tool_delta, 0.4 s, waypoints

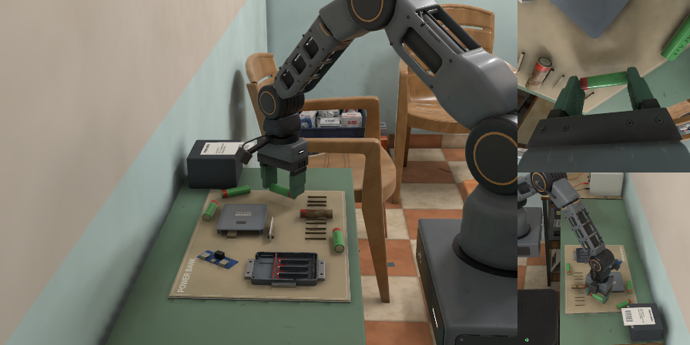R 30 576 1266, 0 100 1, -74 0 67, 64. Base. Camera 620, -1 40 92, 100 4 0

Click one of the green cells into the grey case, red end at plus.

R541460481500501563490 B500500500
